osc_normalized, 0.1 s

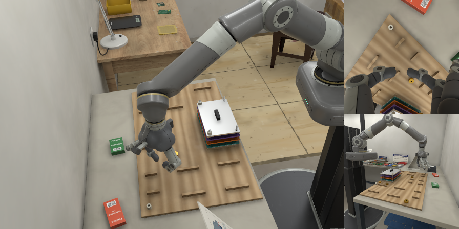R 669 260 108, 1 -2 -100, 73 -68 2, 25, tips 0 -25 157, 30 124 158, 0 23 160, -30 125 157. Base. Camera 560 1025 966, 6 -76 -65, -100 -2 -7

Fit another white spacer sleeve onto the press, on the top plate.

[0.047, 0.116, -0.045, 0.007, -0.003, -0.055, 0.68, 0.000, 0.000, 0.000, 0.000, 0.000, 0.000, 0.000, 0.000, 0.000, 0.000, 0.000, 0.000, 0.000, 0.000, 0.000]
